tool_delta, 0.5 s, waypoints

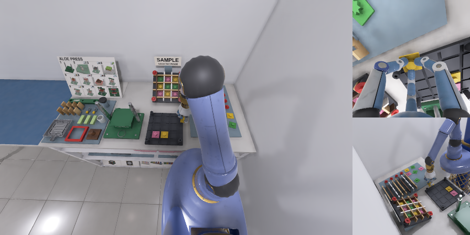R 58 671 427, 1 100 1, -81 1 -59, 20, tips 0 -16 146, 14 8 146, -18 11 146. Base. Head 1 57. Camera 735, 0 84 55, 100 0 0

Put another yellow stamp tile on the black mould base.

R443631500499500487486t500505498i496498498m505497498 B500500500
